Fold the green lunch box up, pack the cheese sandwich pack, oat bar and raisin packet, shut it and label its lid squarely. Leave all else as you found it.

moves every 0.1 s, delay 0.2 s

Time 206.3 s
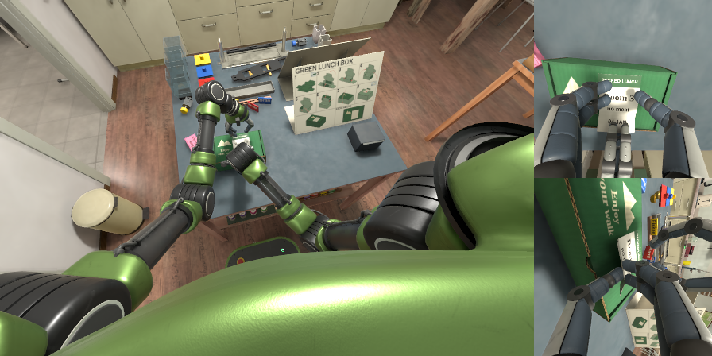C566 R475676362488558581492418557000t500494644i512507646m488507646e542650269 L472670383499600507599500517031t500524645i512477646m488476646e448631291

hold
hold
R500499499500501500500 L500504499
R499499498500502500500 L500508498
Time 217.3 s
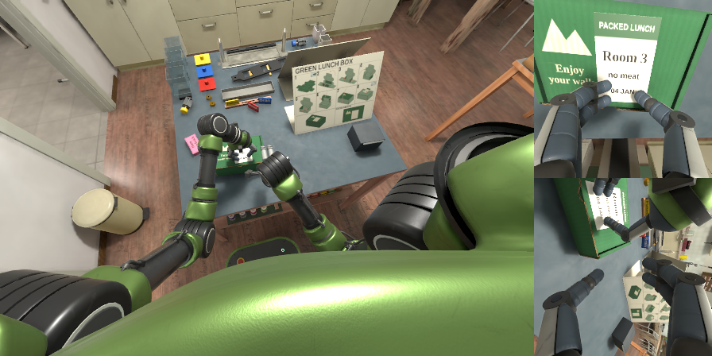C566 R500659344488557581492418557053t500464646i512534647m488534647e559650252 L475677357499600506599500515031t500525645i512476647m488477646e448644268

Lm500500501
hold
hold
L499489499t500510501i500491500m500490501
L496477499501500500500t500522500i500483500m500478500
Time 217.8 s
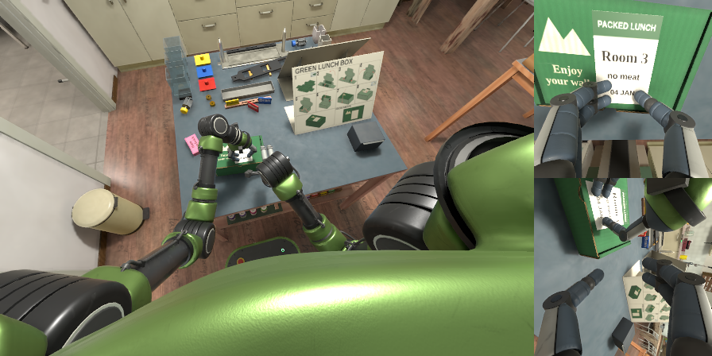C566 R500659344488557581492418557053t500464646i512534647m488534647e559650252 L475678358499600507599500515031t500525645i512476647m488477646e448644268

L480468496506500501500m500478500
L462466493511500502500t500509500m500490500
L445471489515500502500m500499500
L435475487518499503500t500498500
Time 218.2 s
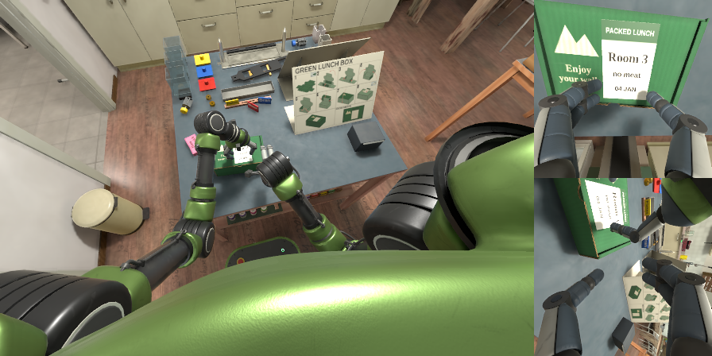C566 R500659343488558581492418557053t500464646i512534647m488534647e559650252 L472672357499600509599500515067t500544646i512462647m488457647e447644268

L430478486519500503500
L428480486519500504500
L427480487519500504500
L431481487519500504500
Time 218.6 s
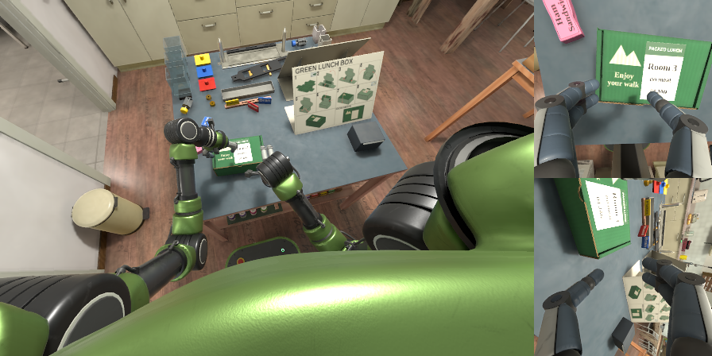C566 R500659344488557581492418557053t500464646i512534647m488534647e559650252 L452664354496596528599499515066t500543646i512460647m488458647e443647260

L450486490514499503500
L471491494
hold
hold
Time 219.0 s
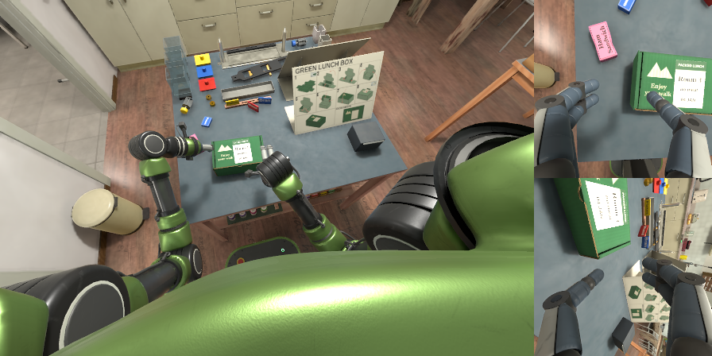C566 R500659344488557581492418557053t500464646i512534647m488534647e559650252 L433659351493589545599499516066t500542646i512460647m488458647e439649250

hold
hold
hold
hold
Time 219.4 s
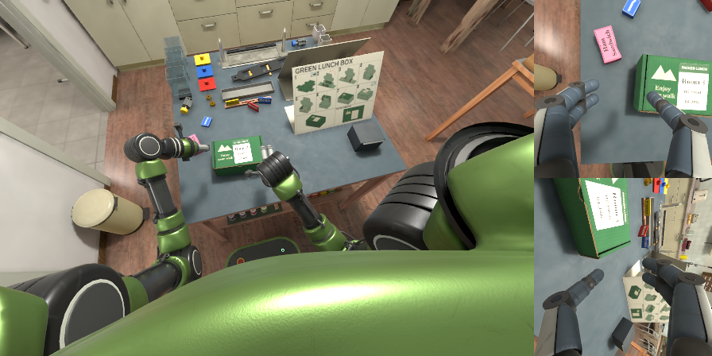C566 R500659344488557581492418557053t500464646i512534647m488534647e559650252 L431658351493588546599500516066t500542646i512460647m488458647e439649249

hold
hold
hold
hold
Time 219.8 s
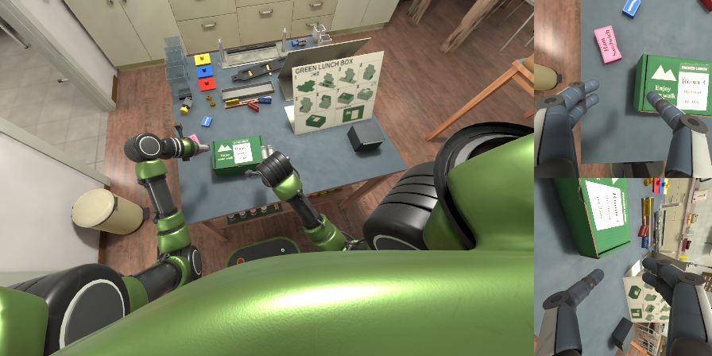C566 R500659344488557581492418557053t500464646i512534647m488534647e559650252 L431658351492588546599500516066t500542646i512460647m488458647e439649250

hold
hold
hold
hold
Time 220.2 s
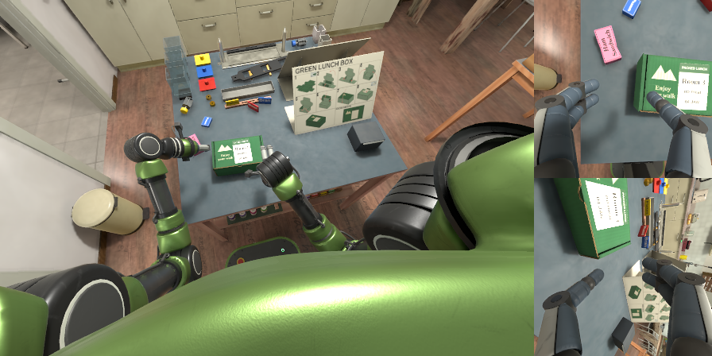C566 R500659344488557581492418557053t500464646i512534647m488534647e559650252 L431658351492588546599500516066t500542646i512460647m488458647e439649249

done
